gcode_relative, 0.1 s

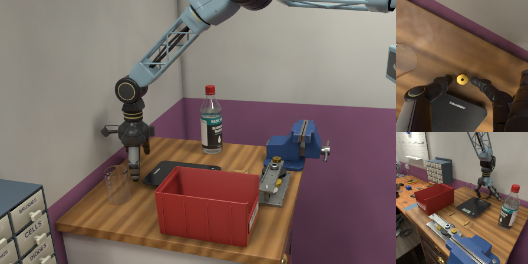R 861 -331 24, 5 1 -100, 9 -100 -1, 39, tips 0 -32 176, 30 125 157, 0 30 178, -30 125 157. Camera 587 925 643, 5 -93 -36, -100 -3 -5

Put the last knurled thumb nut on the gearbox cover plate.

G91 G1 X-0.1 Y0.4 Z-0.4 A0.0 B0.0 C0.0 S39.1
